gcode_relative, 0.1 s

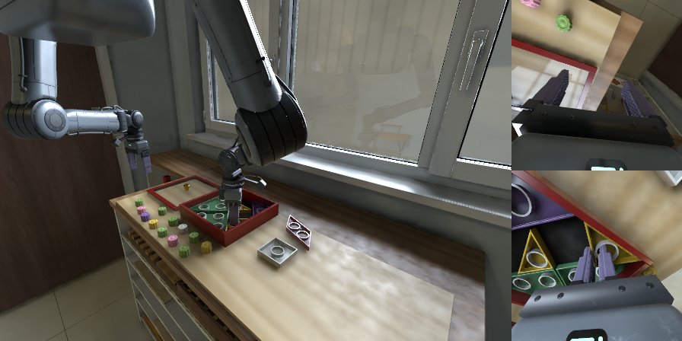R 275 -149 792, 0 0 -100, -82 -57 0, 13. L 270 359 870, 0 0 -100, 0 100 0, 94. Base. Camera -236 -567 1206, 79 51 -35, 55 -84 1

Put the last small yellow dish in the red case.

T1 G91 G1 X0.1 Y0.6 Z-4.4 A0.0 B0.0 C0.0 S3.7
